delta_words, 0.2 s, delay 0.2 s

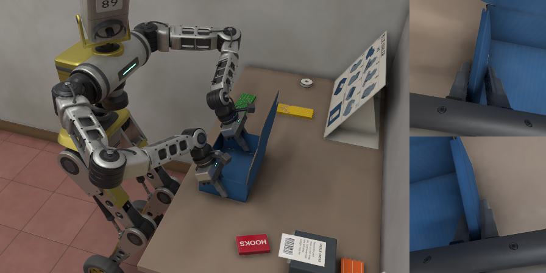R 56 962 923, 45 88 -18, -36 0 -93, 9. L 143 952 1138, 51 86 -9, -36 11 -93, 23. Base. Camera 985, 0 63 78, 100 1 0

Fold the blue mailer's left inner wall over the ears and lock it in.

R right 1 down 12 near 1 tipright 1 close 5 L right 2 away 4 tipnear 2 tipleft 1 close 23 B500500500
